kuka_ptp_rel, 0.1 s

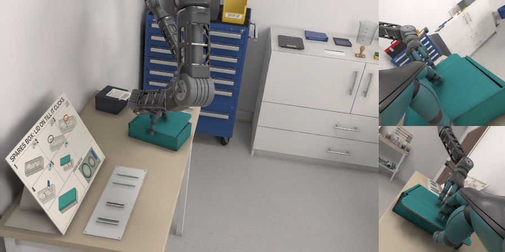R joints 0 47 -111 93 76 51 -57, -7 -89 79, 22 37 -90, 52 74 43, 23, tips 15 28 124, 24 65 126, 6 66 126, -10 40 66. L joints -2 36 -67 98 69 -51 -92, 75 39 71, -12 -15 -98, 58 79 -20, 96, tips 15 10 124, 24 -104 125, 7 -104 125, -10 -40 66. Torso joints 680. Base. Camera 351 1560 1017, -22 -83 -52, -97 21 9

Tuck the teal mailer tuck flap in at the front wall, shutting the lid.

R: PTP_REL {A1 0.33, A2 -1.15, A3 -0.44, A4 -1.65, A5 0.13, A6 0.37, A7 0.77}
R: GRIP(23.5)
R: SET_middle({middle_x 1.0, middle_y -1.1, middle_z -1.1})
L: PTP_REL {A1 -0.01, A2 0.07, A3 0.01, A4 0.08, A5 -0.01, A6 -0.01, A7 0.04}
L: GRIP(95.5)
